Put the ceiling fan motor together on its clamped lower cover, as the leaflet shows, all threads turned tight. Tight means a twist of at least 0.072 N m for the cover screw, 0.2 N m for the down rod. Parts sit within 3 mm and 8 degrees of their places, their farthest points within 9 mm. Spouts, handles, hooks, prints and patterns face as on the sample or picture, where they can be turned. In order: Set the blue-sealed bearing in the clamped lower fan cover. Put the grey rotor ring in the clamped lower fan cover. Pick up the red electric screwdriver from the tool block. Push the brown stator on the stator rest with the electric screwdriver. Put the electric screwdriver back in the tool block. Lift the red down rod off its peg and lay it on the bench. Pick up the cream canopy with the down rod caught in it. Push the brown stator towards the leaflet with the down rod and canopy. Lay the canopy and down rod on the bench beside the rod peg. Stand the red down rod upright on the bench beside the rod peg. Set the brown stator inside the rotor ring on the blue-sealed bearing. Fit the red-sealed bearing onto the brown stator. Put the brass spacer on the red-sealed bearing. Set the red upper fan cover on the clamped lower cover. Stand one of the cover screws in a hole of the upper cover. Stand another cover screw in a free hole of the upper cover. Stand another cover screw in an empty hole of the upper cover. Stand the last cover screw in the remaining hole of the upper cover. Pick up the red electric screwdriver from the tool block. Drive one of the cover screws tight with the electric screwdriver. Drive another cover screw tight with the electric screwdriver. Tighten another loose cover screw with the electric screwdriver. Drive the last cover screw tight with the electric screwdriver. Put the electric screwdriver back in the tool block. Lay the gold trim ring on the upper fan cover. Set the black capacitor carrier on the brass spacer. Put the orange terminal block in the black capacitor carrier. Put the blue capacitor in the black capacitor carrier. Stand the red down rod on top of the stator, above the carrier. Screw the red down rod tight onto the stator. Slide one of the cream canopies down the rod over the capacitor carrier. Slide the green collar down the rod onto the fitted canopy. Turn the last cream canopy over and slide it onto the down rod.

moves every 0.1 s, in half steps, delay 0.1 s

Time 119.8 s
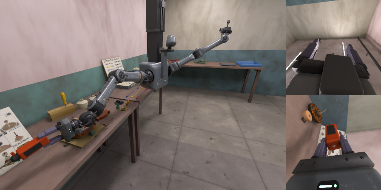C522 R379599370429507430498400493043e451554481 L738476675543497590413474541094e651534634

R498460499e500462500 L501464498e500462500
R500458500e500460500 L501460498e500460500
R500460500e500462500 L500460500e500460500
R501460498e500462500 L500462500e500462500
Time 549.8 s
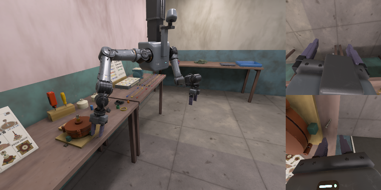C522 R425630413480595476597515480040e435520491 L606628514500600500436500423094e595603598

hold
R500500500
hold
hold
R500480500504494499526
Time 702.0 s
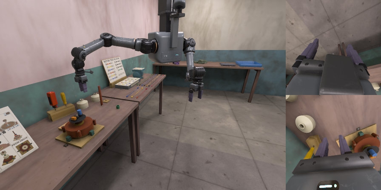C522 R376590507501600500576499435037e424494560 L596608481500600500411500454094e618583561

B518511463
B511507477
hold
hold
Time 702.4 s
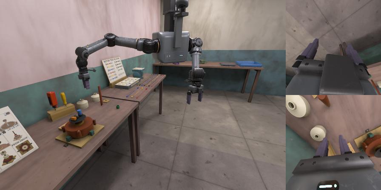C522 R376590521501600500569499428037e427494567 L591608473500600500407500463094e621583552

hold
hold
hold
hold
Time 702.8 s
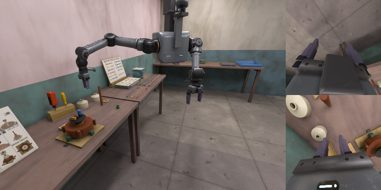C522 R375590521501600500569500428037e427494567 L591608473500600500407500463094e621583553

R501500503500498500500
R513496512500490500500
R529490528500482500500
R544484546500474500500
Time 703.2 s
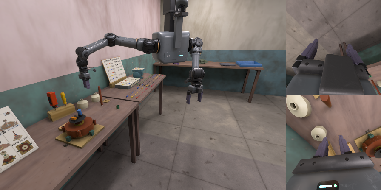C522 R377589523500600500573500432037e428492572 L591608473500600500407500463094e621583553

R555482557500466500500
R561480559500464500500
R558482556500466500500
R543496543500474500500
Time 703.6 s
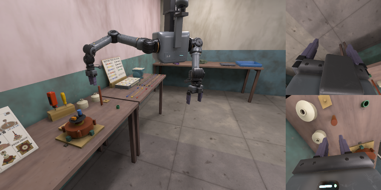C522 R390585535500600500588500452037e435485588 L591608473500600500407500463094e621583553

R526510525500484500500
R512510510501492498500
R505504504
R501502503
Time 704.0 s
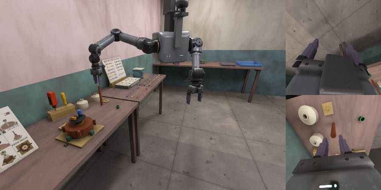C522 R395586540500600500592500462037e437484592 L591608473500600500407500463094e621583553

R499502502500500500500
R500500500
hold
hold
hold
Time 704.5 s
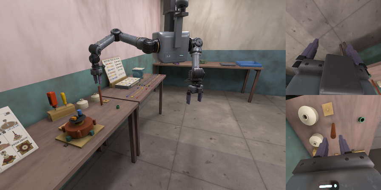C522 R395586540500600500592500462037e437484592 L591608473500600500407500463094e621583553

R500510500
R500520500
R500530500498498499500
R500536500
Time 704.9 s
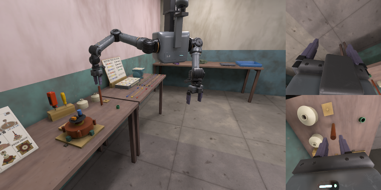C522 R395590540500600500593500462037e436486591 L591608473500600500407500463094e621583553

R502538501
R500538500
R499532502
R500522500
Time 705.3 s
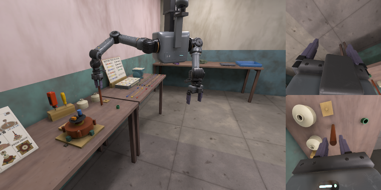C522 R395598540500600500593499463037e434490590 L591608473500600500407500463094e621583553

R500512500
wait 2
R500498500500500500464
R500500500
hold
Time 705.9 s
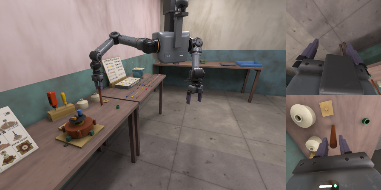C522 R395600540500600500593500463037e434491590 L591608473500600500407500463094e621583553

hold
hold
hold
hold
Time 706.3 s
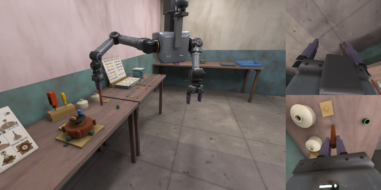C522 R395600540500600500593500463020e434491590 L591608473500600500407500463094e621583553

hold
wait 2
R500482500
R501464496500498500500
R499460483500488500500e503484497
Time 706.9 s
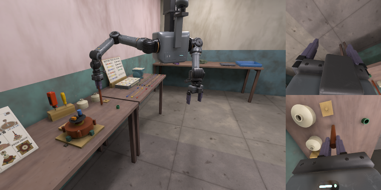C522 R395596540500600500593500463020e435489590 L591608473500600500407500463094e621583553

R498464468500476500500e497488484
R498468453500470500500
R497472444500466500500
R495476442500464500500
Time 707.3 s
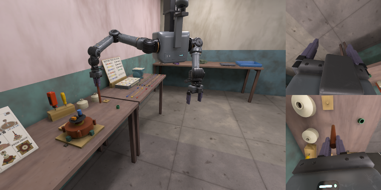C522 R395589530500600500599499484020e433486584 L591608473500600500407500463094e621583553

R497476442499464502500
R497474442499464502500
R498474441500464500500
R498476441500464500500
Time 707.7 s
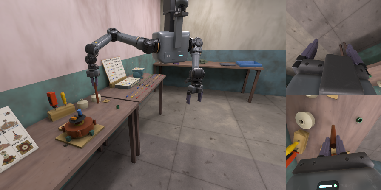C522 R394584518500600500599500512020e431483574 L591608473500600500407500463094e621583553

R497476442500464500500
R497474442500464500500
R497474442500464500500
R497476442500464500500
